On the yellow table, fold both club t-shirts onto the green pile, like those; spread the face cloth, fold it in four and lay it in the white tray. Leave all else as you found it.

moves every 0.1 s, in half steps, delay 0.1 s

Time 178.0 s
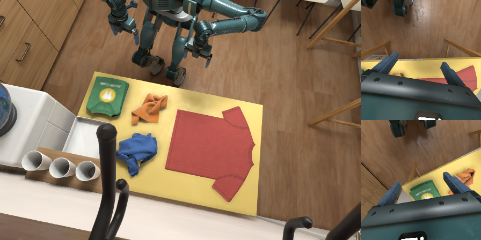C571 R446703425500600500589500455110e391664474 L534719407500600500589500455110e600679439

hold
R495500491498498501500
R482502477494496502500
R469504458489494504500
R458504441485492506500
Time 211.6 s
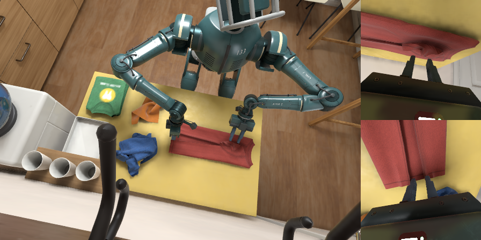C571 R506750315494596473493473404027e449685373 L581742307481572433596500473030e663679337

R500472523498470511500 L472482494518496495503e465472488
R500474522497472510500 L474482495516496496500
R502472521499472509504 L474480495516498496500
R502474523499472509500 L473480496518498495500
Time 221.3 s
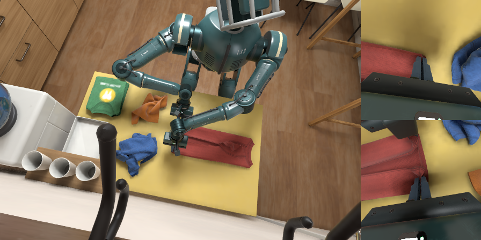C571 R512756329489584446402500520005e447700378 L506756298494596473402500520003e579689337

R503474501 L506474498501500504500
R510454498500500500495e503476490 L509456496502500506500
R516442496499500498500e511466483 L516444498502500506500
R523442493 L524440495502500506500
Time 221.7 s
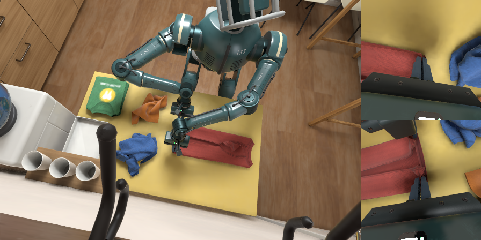C571 R514749329490584447402501520003e447695376 L508749297491596473402497520003e584684334

R529444493 L529442493503500507500
R536448493499500498500 L536448493503500507500
R539452491 L541452491502500506500
R543454490 L543456490502500506500
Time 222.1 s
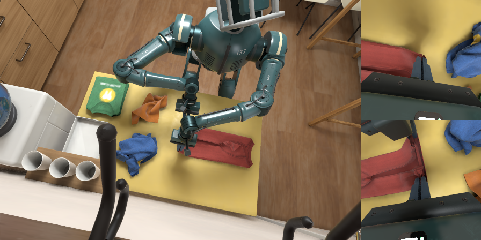C571 R520738327491584446402502520003e451691371 L514738296487596475402492520003e593678331

R547458488499502498500 L547460488502500506500e557472487
R551464489 L550464490500498506500
R553466488 L551468489502500506500
R553472488 L555472487502500506500
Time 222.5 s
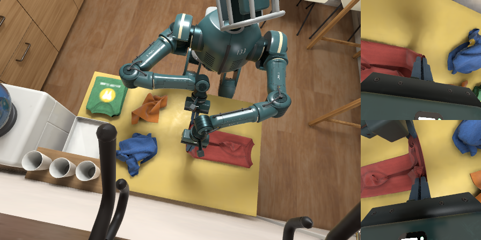C571 R532728325491584446402503520003e463685360 L525728294482595475403487520003e610672327

R557474487499500498500 L557474487502500506500
R560476488e554480468 L558478489502500506500
R560480488499498498500e554478473 L560482488502500506500
R560484488e555486475 L559484486
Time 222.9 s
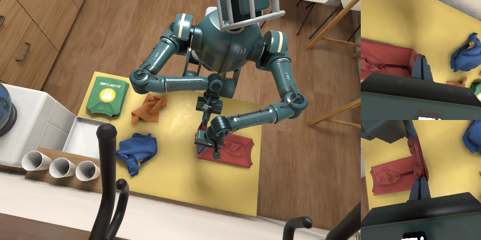C571 R543723322492584446402504520003e473682354 L536723291478595476404483520003e621671326

R561488485499500498500 L561486485501500504500
R561490485 L561492487502500506500e563498508
R563494486499500498500 L561498487500500506500
R561498487499500496500 L561500487500500506500
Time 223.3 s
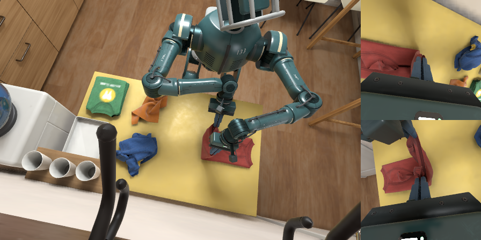C571 R558720319493584446402504520003e489679348 L552720288474594477404479520003e638671328

R561502487 L561502487502500506500
R563504486 L563504486502500506500
R561506487 L561508487502500506500
R561512487499500498500 L561512487502500506500
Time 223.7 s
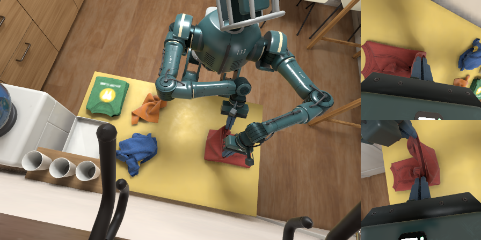C571 R572720316494584446402506520003e502679346 L565721285470593478405474520003e651674331

R560516488 L559516486502500506500e548510520
R559520486 L557522487502500506500e547514521
R557524487499498496500 L558524489502500506500
R555530487 L555530487500500506500
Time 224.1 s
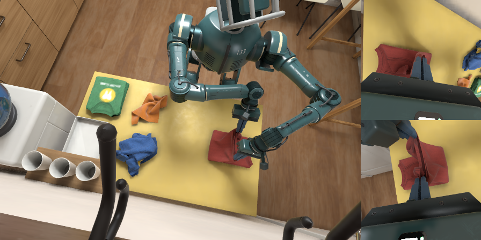C571 R583723313494584446402506520003e512681345 L577724283466592479407470519003e659677335

R551534489 L551534489500500506500
R550536490499500498500 L548540490502500506500
R546542491 L546544491502500506500
R539548491499500496500 L539548491500500506500
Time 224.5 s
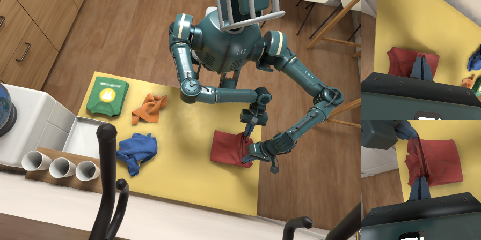C571 R596732311496584446402508520003e525686346 L590733280462590480408465519003e669684340

R534550493 L534550493501498508500
R526554494 L526556494501498508500e515520511
R520558497499500498500 L519558495500500506500
R510548498 L512548498502500506500
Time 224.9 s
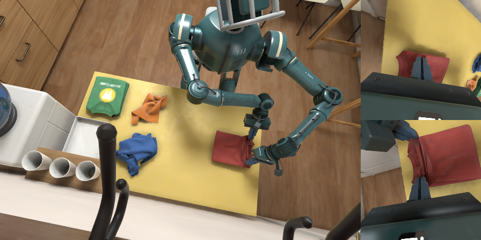C571 R603742309497584445402509520003e530691348 L596743279457588481410461518003e672688343

R504534499499500498500 L506534500501500504500
R503518501 L502518499
hold
R500500500
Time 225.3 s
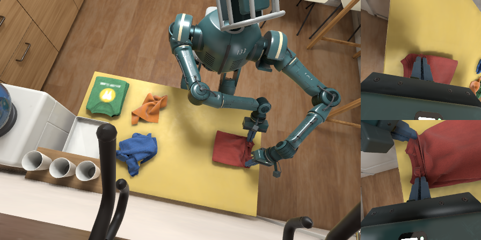C571 R604750309497583445403510520003e532695348 L598751278455587481411458518003e673692343

hold
hold
R500500500499500498510 L500500500499500498510
R500500500500500496514 L500500500499500496514
R502500499 L502500499499500496500
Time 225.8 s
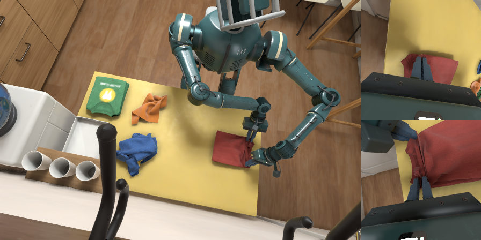C571 R604750309498583445403511520014e532695348 L598751278456588481411459518008e673692343

R504500499499500496505 L502500499500500496510
R506502500498500494500 L506500500499500492500
R510502498498500490500 L512500498497500486500
R524502495496500484500 L526500494496500478500
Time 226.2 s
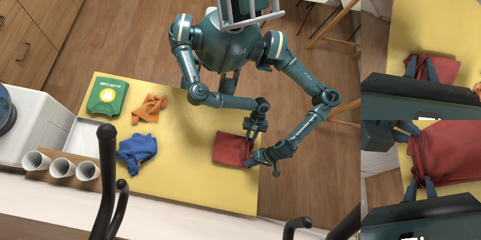C571 R606750309503583444403517520022e530696348 L599751278462590480408466519023e672690343

R536502493497500482504 L538500492494500474503
R529494493499500485500 L534490493496500474500
R516482496499500492500 L520482497500500477500
R502468499499498498500 L504470499500502483500
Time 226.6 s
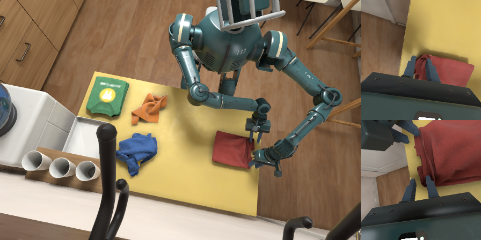C571 R611750308511581443406526520026e531697348 L606749277478595477404482519026e671688342

R494460502501498504504 L498462501500502489504e489472494
R491460504503500503500 L493460505502500493500
R490462502503500503500 L491462505502500493500
R494476500 L493476503
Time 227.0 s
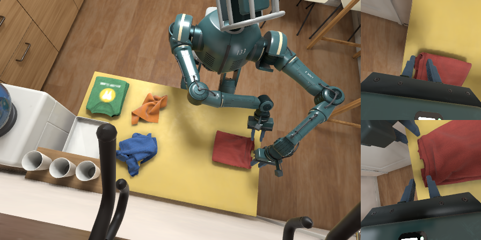C571 R610740308510582444405525519030e530693348 L605740277486597478402491520030e668682340

hold
R500500500
hold
R498500501 L498500501
R486498503501500502500 L484498504501500497500
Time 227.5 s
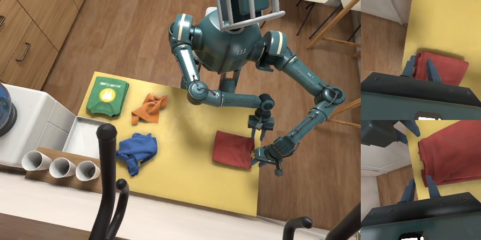C571 R609739308510582444405524519030e530692347 L604739277487597478402491520030e668681340

R468494506503500503505 L467494508503500497505
R450490509505500507500 L449490511505500496500
R438488511507500508506 L435488514508500493506
R433490515510500509500 L429488516508500493500
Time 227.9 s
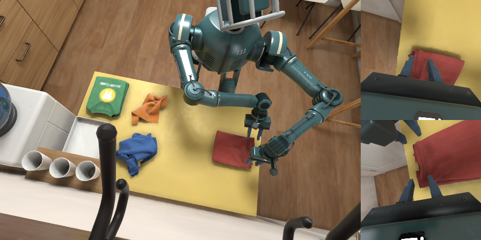C571 R601738310507584446404520520039e521690346 L596738279489598481402493520038e660680334

R430492514509498512504 L430490518508500493504e438484472
R430492514509498512500 L430492518510500492500e430482473
R430496514511500511500 L427496517510500492503
R430502514512500510500 L427500517510500494500
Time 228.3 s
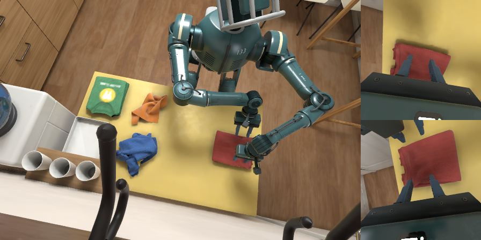C571 R588736312502587451403513520043e512689345 L582736283495599487402497520042e649677330

R430506514512500510504 L429504516510500494500
R430514514510500509500 L428514515511502496500
R435522514509500507500 L432524513510502498503
R450526510508500505500 L449526511508500499500
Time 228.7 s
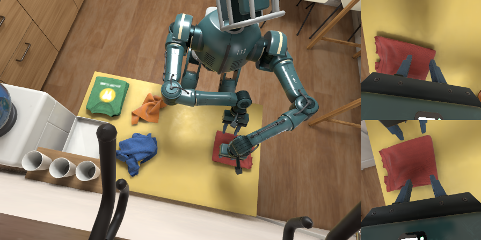C571 R572737315496591459402504520047e500689345 L566737286499600496402500520045e632678326

R468524506508500503500 L469522508e464506497
R484514504 L486514503502500499500
R496504501501500502500 L496504500
hold
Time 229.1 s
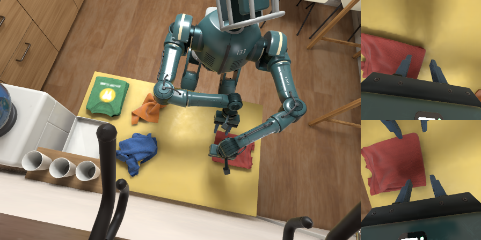C571 R564742317493593463402501520047e494691346 L558742288500600500402500520048e623680325

R500500500
R500502500 L500502500
R502506499 L500508500
R504514499 L503514501500500500497
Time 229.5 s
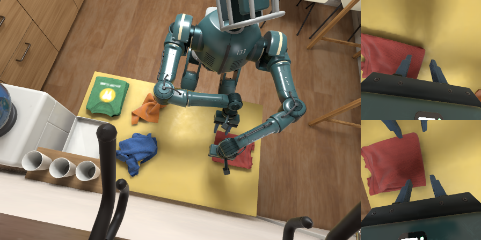C571 R564742317493593463402500520047e494691346 L558742288500600500402500520048e623681325

R503522497 L504522500
R504528499500500500497 L504530500
R504530499 L503532501
R504530499 L503532501
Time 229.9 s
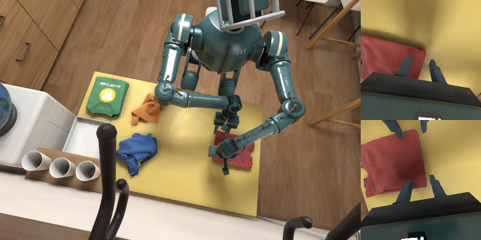C571 R565747317492593463402500520044e495694346 L559748288500600500402500520045e624684324

R502530499 L501532502
R502530499 L501532502
R500524500 L500524500
R500516500 L500518500
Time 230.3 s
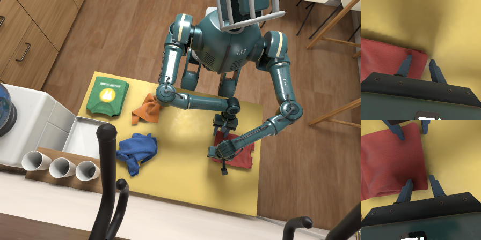C571 R566754317492593463402500520044e496697346 L559754288500600500402500520045e624688324

R500508500
L500506500
R500502500
hold
R500502500500500500493 L500506500501500502491
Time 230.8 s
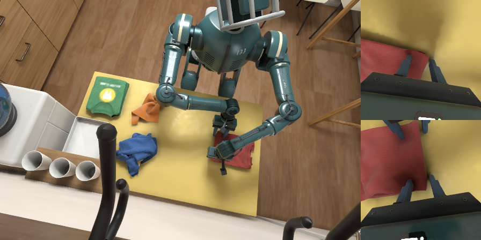C571 R566755317492593463402500520044e496698346 L559756288500600500402500520045e624688324

R502502499 L502506499
R504502499500500500488 L504506499501500502488
R506502498 L504506499
R506502498502500499493 L504506500500500500492
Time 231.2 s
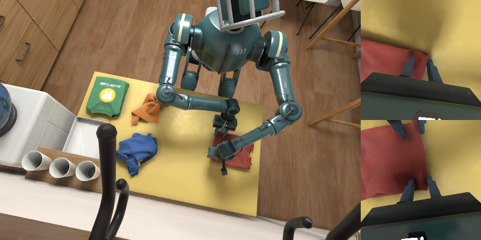C571 R566755317493593463402500520029e496698346 L559756288500600500402500520030e624688324

R506502498 L506506500
R504502499501500502492 L506506498502500499492
R504500499 L506506498
R506502498500500500494 L506506500501500502493
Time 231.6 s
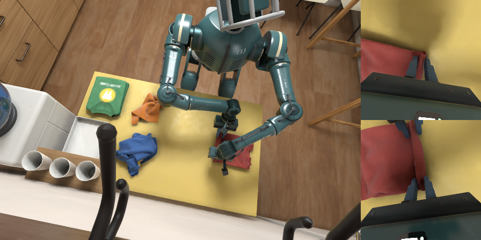C571 R567755316492593463402500520015e497698346 L560755288500600500402500520016e625688324

R506502498 L506506500
R506502500500500500495 L507508497500500500495
R506502500500500500495 L507508497500500500495
R506502498 L508508499
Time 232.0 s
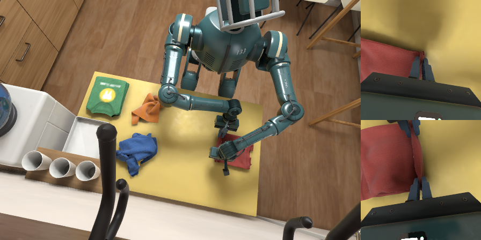C571 R568755316492593463402500520006e499698346 L561755288500600500402500520007e626688324

R504502499
hold
hold
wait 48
R506490498500500494500 L509494496500500494500e494484500
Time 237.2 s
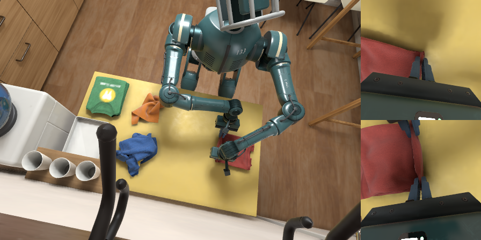C571 R569755316492593463402500520006e499698346 L562755288499600500402499520007e627688324

R514474497498500488500 L518476495499500487500
R520452497496500484500e489478500 L524454495497500482500
R524438495497500482500 L529436493495500482500
R526432494497500486500 L531428492495500487500
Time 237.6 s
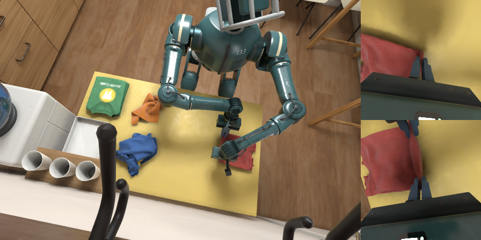C571 R572747315501592461403510520006e497694346 L566748287509600498403509520007e626681325

R529430493499500492500 L531428492498500490500
R530428495500500496500 L529428493500500494500
R528428496499500496500 L526428494
R522428496 L522428496499500496500
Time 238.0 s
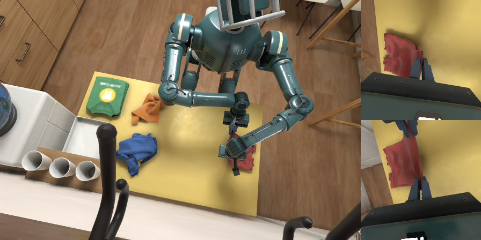C571 R578734314506592461403515520006e500689345 L572734285515599497403515520007e628675326

R514428497499498498500 L516428496e504464509
R504428499501494504500 L506428498501494504500e502464510
R494426500502490510500 L497426499502490510500e502466510
R488426502501490515500 L494424500503488514500
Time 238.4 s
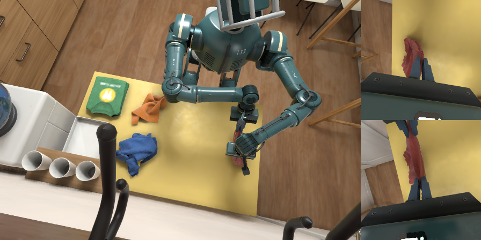C571 R581716314506592461402514517006e505678346 L575716285514599497403514517007e630666328

R481428505501490515500 L490426502503488514500
R474430504501488515500e495436515 L490430502501486515500
R469436503502486516500e490434519 L488436502501486515500
R474454504501480513500 L490454502501482513500
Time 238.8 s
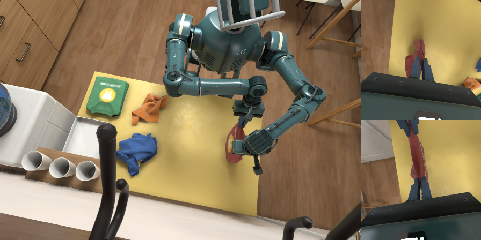C571 R577702314500592462401504510006e505669348 L573702285504600500401504509007e631662330

R475472501499476509500 L489474500499476509500
R471482498498474507500 L487482501498474505500
R467482498498474505500 L487482501498474505500
R463482497498474505500 L485484501498474505500
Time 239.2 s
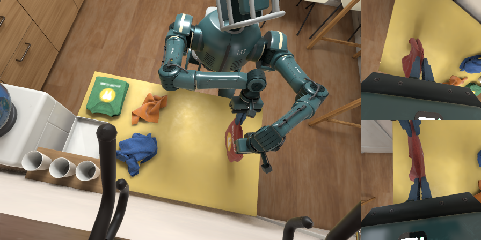C571 R570693314500592461401496490006e498663350 L571693286496600499400496491007e630659331

R458484497498474507500 L484484502498474505500
R454484496498476507500 L482484503498474507500e496486506
R451484495498476507500 L481484501498474507500
R451486495500476506500 L479486502498474505500
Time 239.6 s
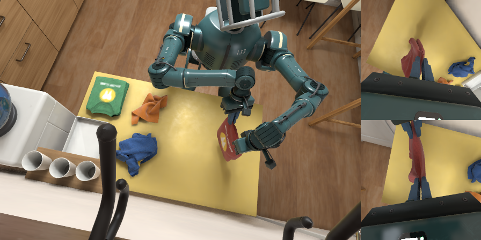C571 R560690314504592460405491471006e488663352 L567690286492600496405491471007e629656332

R448488494500474506500 L477486502498474505500
R448488492498474505500 L478488504498474507500
R450488491498474505500 L478490504498474507500
R453492490498474507500 L480492503498476505500
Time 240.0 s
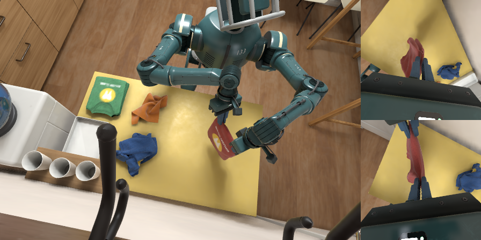C571 R550687312507592460411488456006e480665355 L563687287489599493411487455006e627655332

R455494489498474507500 L479492502498476505500
R460494490498476505500 L479494502498474505500
R462496489497476503500 L482496503498474505500
R463498486495474504500 L482498503495474504500e494486507
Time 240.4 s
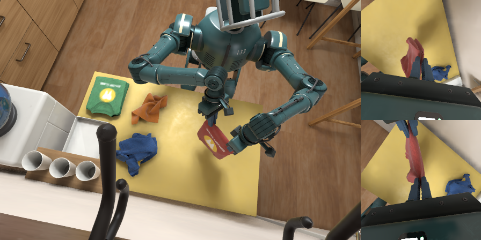C571 R540686310511591461422483440006e472667358 L558686287487599489422483440006e625654333

R463498486495474504500 L479498502494474502500
R463496486495474504500 L480498503494474502500
R464498484495474504500 L480498503497474503500
R466498483497474503500 L482498503497474503500
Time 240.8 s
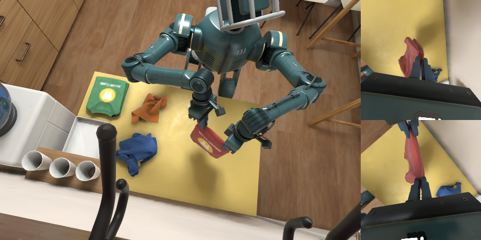C571 R531685307517590460438478425006e464671362 L553685288487598483438478425006e623651334

R466498483496474501500 L480498503495474504500
R465498481494474502500 L478498504494474502500
R465498481494474502500 L478498504494474502500
R465498481495474504500 L480498503495474504500
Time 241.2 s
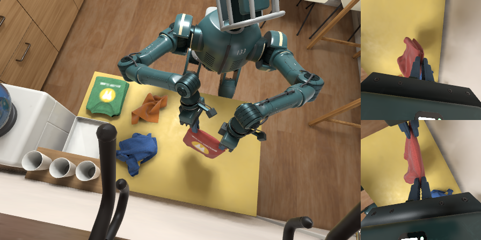C571 R524685303522589461452475416006e461673364 L549685288489597478452475416006e620650335

R466500479495474504500 L480498503497476503500e480488510
R468500478495474504500 L478498504496476501500
R471498479494476502500 L479498506494476502500
R476498483496480501500 L484500504497480503500
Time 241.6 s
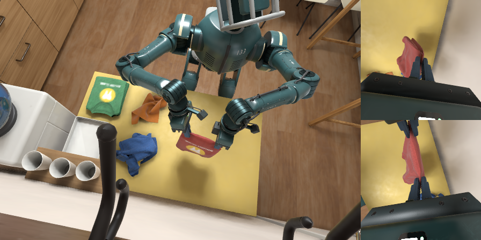C571 R516684298529588463473471408006e458676366 L544684289492596472472471409006e614647337

R484500487499486503500 L488500502499486503500
R491500493 L494500500498492501500
R497500499498498501500
hold
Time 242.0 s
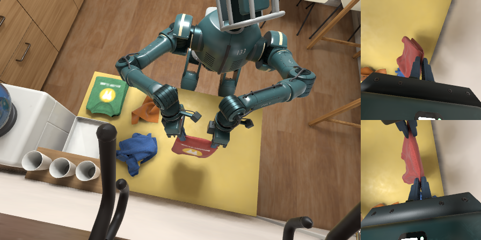C571 R513684296531588465481470407006e458676365 L542685290494595470480469407006e612647337

hold
hold
hold
hold
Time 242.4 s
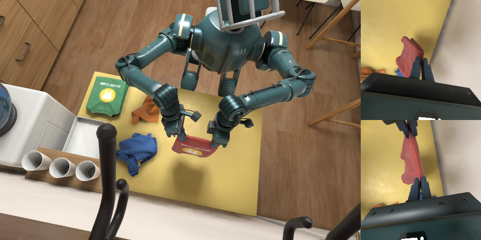C571 R513684296531588464481469407006e458677366 L542684290494595470480469407006e612647337

hold
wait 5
B500499500
B499497500
B497494500
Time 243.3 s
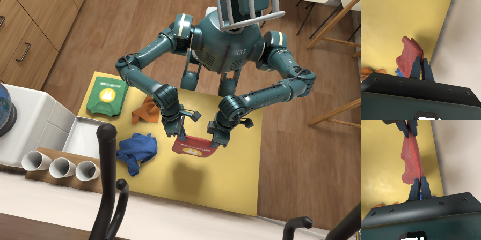C571 R513684296531588464481469407006e457677366 L541684290494595470480469407006e612647337

B496491500
B496488499
B495486499
B494483499
